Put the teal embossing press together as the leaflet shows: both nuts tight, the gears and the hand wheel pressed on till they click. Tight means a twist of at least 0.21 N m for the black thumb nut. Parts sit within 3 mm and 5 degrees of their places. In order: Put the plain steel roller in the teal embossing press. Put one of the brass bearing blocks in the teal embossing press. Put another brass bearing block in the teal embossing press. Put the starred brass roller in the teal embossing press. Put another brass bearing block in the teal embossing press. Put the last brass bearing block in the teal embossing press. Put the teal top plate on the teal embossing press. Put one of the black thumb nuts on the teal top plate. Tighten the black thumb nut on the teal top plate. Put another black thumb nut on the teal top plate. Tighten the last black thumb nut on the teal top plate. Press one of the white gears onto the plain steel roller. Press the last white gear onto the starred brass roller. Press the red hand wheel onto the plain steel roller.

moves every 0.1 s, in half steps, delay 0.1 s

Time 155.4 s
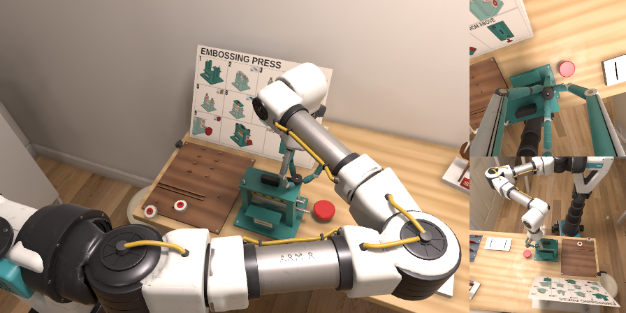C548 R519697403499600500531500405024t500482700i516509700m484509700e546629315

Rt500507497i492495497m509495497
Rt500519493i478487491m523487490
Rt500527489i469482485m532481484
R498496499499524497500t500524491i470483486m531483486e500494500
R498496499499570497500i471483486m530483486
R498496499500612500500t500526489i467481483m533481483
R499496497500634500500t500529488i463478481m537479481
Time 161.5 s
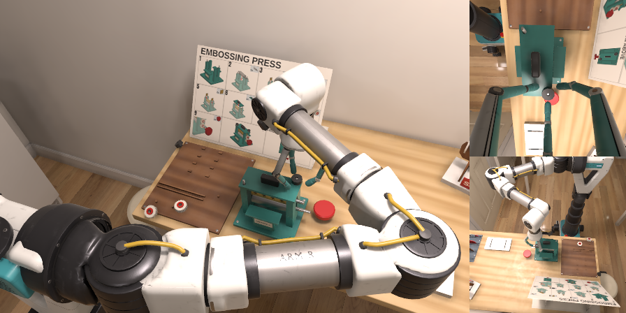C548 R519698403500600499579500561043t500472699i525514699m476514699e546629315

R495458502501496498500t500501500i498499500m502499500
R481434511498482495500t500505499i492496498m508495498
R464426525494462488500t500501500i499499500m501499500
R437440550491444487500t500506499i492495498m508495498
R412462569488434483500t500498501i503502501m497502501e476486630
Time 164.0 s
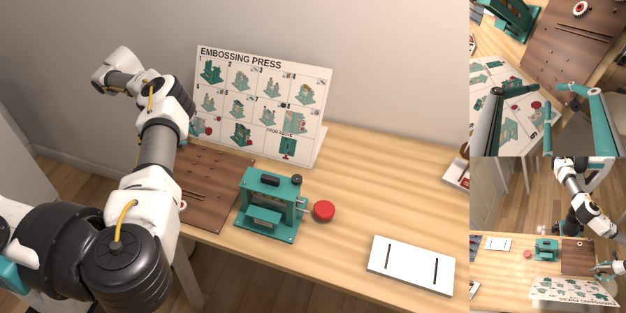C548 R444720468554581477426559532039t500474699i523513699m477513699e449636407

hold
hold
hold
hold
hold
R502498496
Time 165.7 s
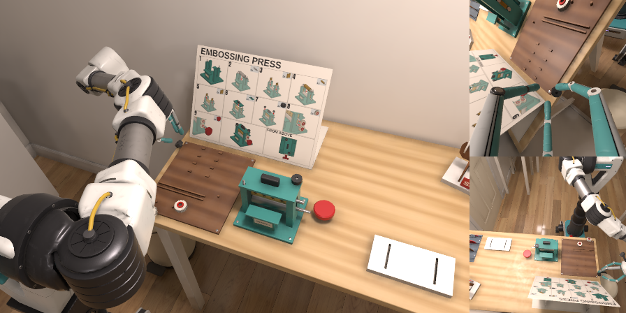C548 R425721476555581477426559532039t500474699i523513699m477513699e428636416

hold
hold
hold
hold
hold
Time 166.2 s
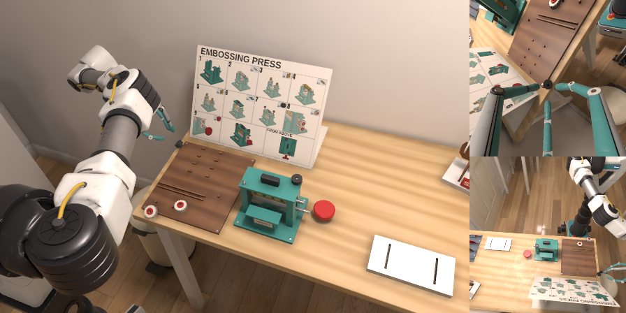C548 R425721476554581478425558532039t500474699i523513699m477513699e431635416

hold
hold
hold
hold
hold
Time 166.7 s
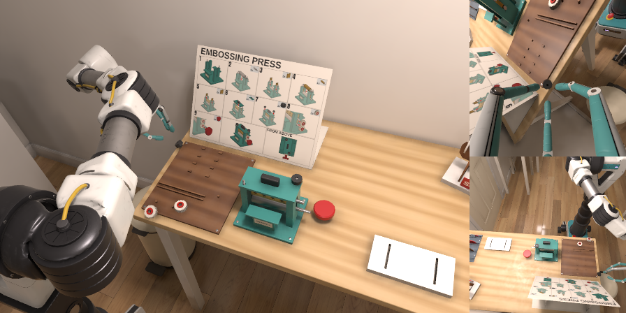C548 R423721477554581477426559532039t500474699i523513699m477513699e429636416

R510510494 B500500500
R519522489
R527534486
R527538484
R526534488500502500500
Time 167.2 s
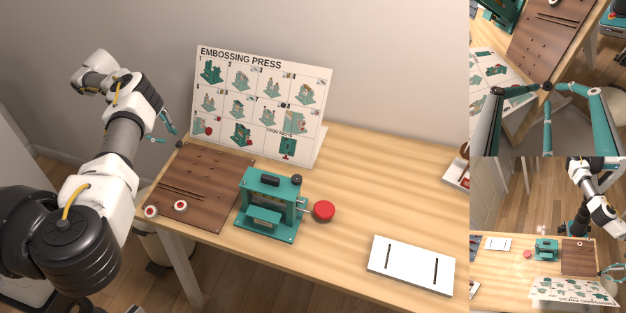C548 R427725475554581477426559532039t500474699i523513699m477513699e433638416

R521528488
R518524491
R513522491
R508514493
hold
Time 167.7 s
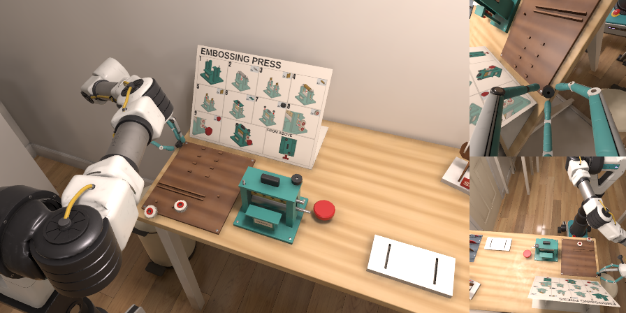C548 R431731474554581477426559532039t500474699i523513699m478513699e436641415

hold
hold
Rt500505500i496498500m504498500
Rt500511500i491495500m509495500
Rt500503499i495498499m505498499
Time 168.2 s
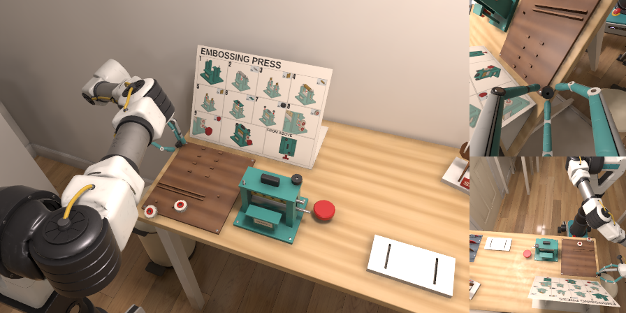C548 R431732474554581477426559532031t500479699i519511699m480511699e436641415

Rt500508497i489494497m512494497
R501498498t500512496i485491495m516491495
Ri484491495m516491495
hold
hold
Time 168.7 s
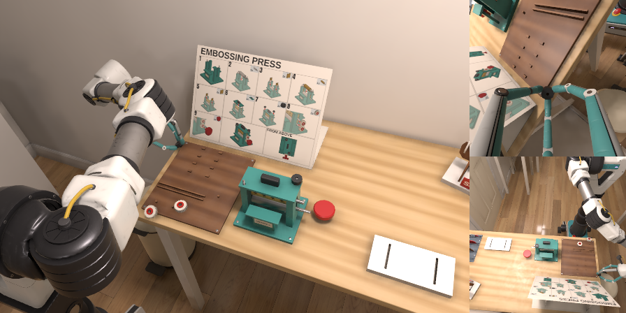C548 R431732473554581477426559532021t500482698i514509698m486509698e436641415

R499478497500498500500
R499456497496494503500
R500436496483470516500e542450500
R500430491470442530500e566438496
R503426484461418539500e587432490
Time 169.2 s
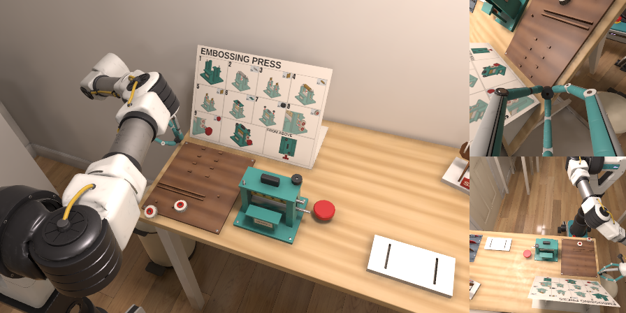C548 R431724473551583479418555516021t500482698i514509698m486509698e443634415

R505426476460408543500e594438485
R507428470460404543500e595442477
R507430466464404543500
R505432461468402540500
R506436454471400537500
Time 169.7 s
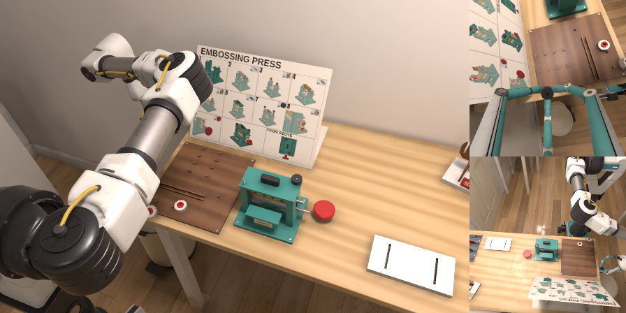C548 R432709468536592486420522444021t500482698i514509698m486509698e465621410

R505440452474396536500e590468454
R508442451477396535500e588472451
R507444448482394533500e588474444
R509446444485394533500i486491495m514490495
R508448442490392531500
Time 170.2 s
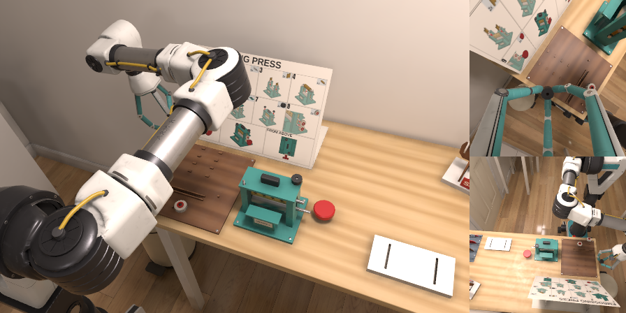C548 R433698457519598493483496402021t500482698i514509698m486508698e484615398

R508452442493394528500
R506458445497400525500
R506462450499410521500e563498441
R504468458500426518500
R503474466503442512500
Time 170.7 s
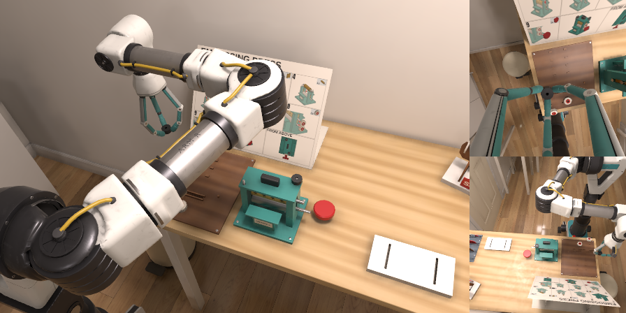C548 R434689446504600499553497415021t500482698i514508698m485508699e499614385

R500484480501464507500
hold
hold
hold
R496498498
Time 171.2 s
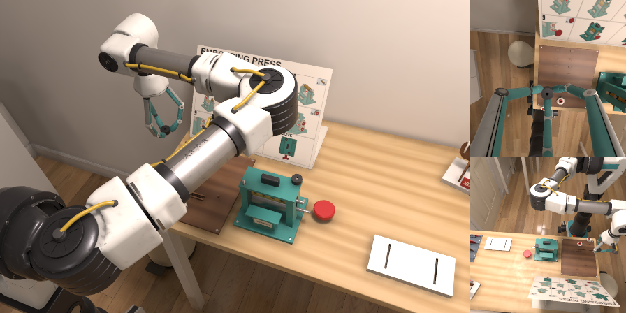C548 R434687444500600500565500424021t500482698i514508698m485508699e501615383

R496498498500500500500
B499497499
B496487495
B493473489
Ri487490495m515491494 B489460484
B486450480
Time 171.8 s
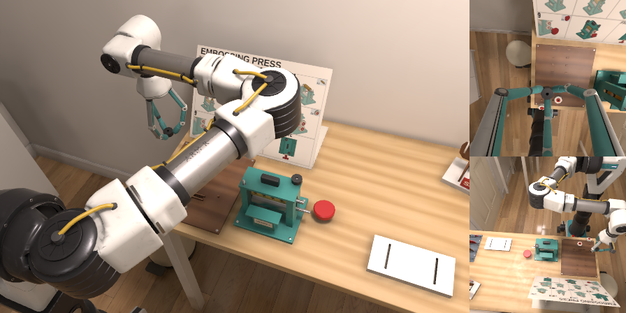C548 R440687439501600499564499423021t500482698i514508698m485508699e512615372

B483444478
B483443477
B484446478
B486453480
B488462483
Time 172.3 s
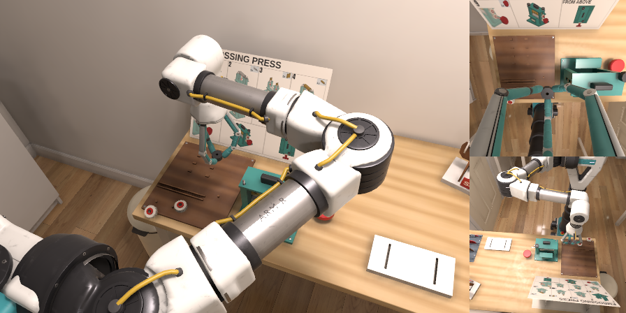C548 R476687413500600500557500418021t500482699i515508698m486508698e538615342

B491474488
B496487494
hold
hold
hold
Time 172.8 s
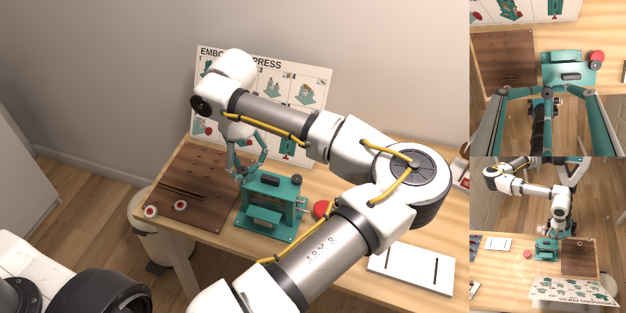C548 R485687405500600500555500416021t500482699i515508698m486508698e543614336

hold
hold
Ri486492495m513491495
hold
hold
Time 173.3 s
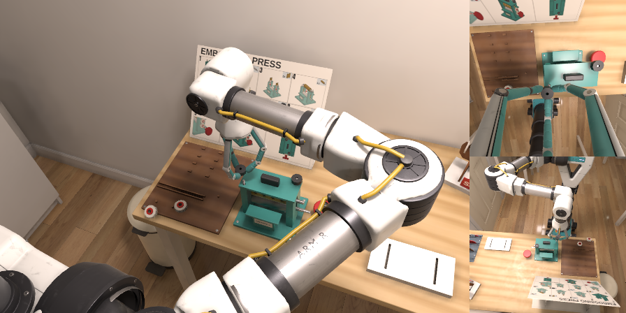C548 R486687404500600500555500416021t500482699i515508698m486508698e544615334

hold
hold
R498500499
R498504499
R498510499
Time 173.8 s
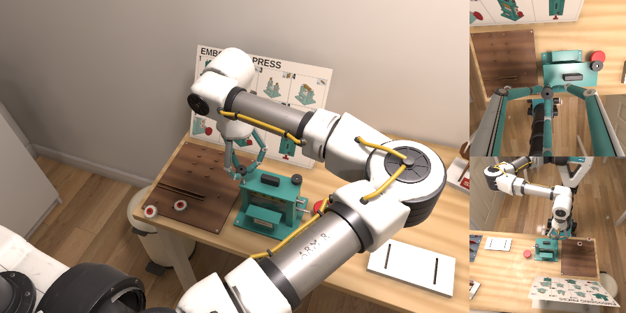C548 R486687404500600500555500416021t500482699i514508698m486508698e544615334

R498512499
R499510497
R499510497
R499510497
R498510499
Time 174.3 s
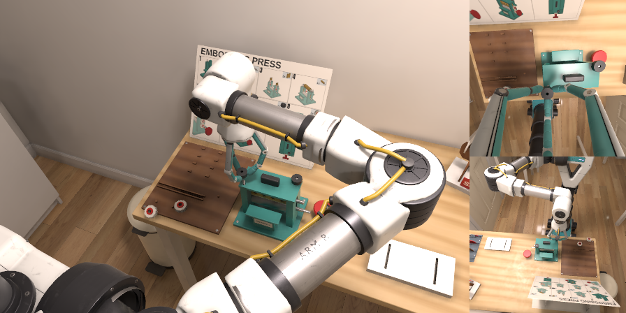C548 R486690404500600500555500416021t500482699i514508698m486508698e544616334

R498510499
R498510499
R498512499
R498512499
R496512498
